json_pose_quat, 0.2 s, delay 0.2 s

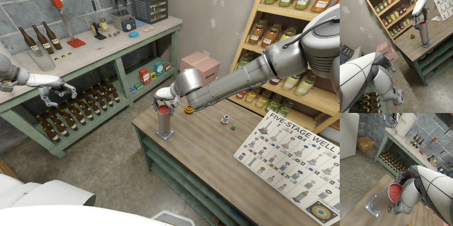R 554 184 192, 0 0 -100, 29 96 0, 57, tips 12 9 134, 26 82 136, 7 83 135, -11 43 71. L 434 600 252, -4 -6 -100, -86 50 0, 37, tips 13 -14 128, 16 -88 129, 7 -47 80, -11 -43 71. Base. Camera 129 26 708, 62 18 -76, 28 -96 0
{"right": {"position": [0.554, 0.184, 0.192], "rotation": [0.000, 0.148, 0.989, -0.001], "gripper": 0.057, "thumb": [0.012, 0.009, 0.134], "index": [0.026, 0.082, 0.136], "middle": [0.007, 0.083, 0.135], "ring": [-0.011, 0.043, 0.071]}, "left": {"position": [0.434, 0.600, 0.252], "rotation": [0.033, 0.498, -0.866, 0.017], "gripper": 0.037, "thumb": [0.013, -0.014, 0.128], "index": [0.016, -0.088, 0.129], "middle": [0.007, -0.047, 0.080], "ring": [-0.011, -0.043, 0.071]}, "base": [0.000, 0.000, 0.000]}

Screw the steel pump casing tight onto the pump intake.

{"right": {"position": [0.556, 0.183, 0.191], "rotation": [-0.002, 0.426, 0.905, -0.003], "gripper": 0.040, "thumb": [0.013, 0.023, 0.133], "index": [0.025, 0.076, 0.135], "middle": [0.006, 0.077, 0.134], "ring": [-0.011, 0.043, 0.068]}, "left": {"ring": [-0.011, -0.044, 0.070]}}
